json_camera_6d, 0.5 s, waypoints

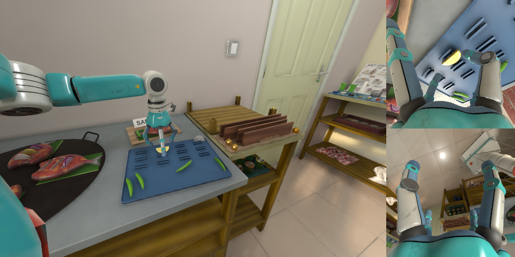R 435 -6 -186, 0 89 45, -77 -29 57, 126, tips 0 -73 123, 72 0 123, 0 72 123, -72 0 123. L -119 50 534, 0 89 46, 95 -13 27, 59, tips 0 36 123, 95 0 110, 0 -36 123, -91 0 113. Base. Head 40 27. Camera 333, 0 -89 -45
{"right": {"position": [0.435, -0.006, -0.186], "rotation": [-0.643, 0.347, -0.683, -0.766, -0.292, 0.573], "gripper": 0.126, "thumb": [0.000, -0.073, 0.123], "index": [0.072, 0.000, 0.123], "middle": [0.000, 0.072, 0.123], "ring": [-0.072, 0.000, 0.123]}, "left": {"position": [-0.119, 0.050, 0.534], "rotation": [-0.299, -0.439, 0.848, 0.954, -0.133, 0.267], "gripper": 0.059, "thumb": [0.000, 0.036, 0.123], "index": [0.095, 0.000, 0.110], "middle": [0.000, -0.036, 0.123], "ring": [-0.091, 0.000, 0.113]}, "base": [0.000, 0.000, 0.000], "head": [0.698, 0.471]}

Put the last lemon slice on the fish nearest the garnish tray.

{"right": {"position": [0.435, -0.006, -0.186], "rotation": [-0.643, 0.348, -0.683, -0.766, -0.292, 0.573], "gripper": 0.126, "thumb": [0.000, -0.073, 0.123], "index": [0.072, 0.000, 0.123], "middle": [0.000, 0.072, 0.123], "ring": [-0.072, 0.000, 0.123]}, "left": {"position": [-0.121, 0.075, 0.548], "rotation": [-0.297, -0.439, 0.848, 0.955, -0.132, 0.266], "gripper": 0.056, "thumb": [0.000, 0.035, 0.123], "index": [0.097, 0.000, 0.108], "middle": [0.000, -0.035, 0.123], "ring": [-0.096, 0.000, 0.108]}, "base": [0.000, 0.000, 0.000], "head": [0.698, 0.471]}
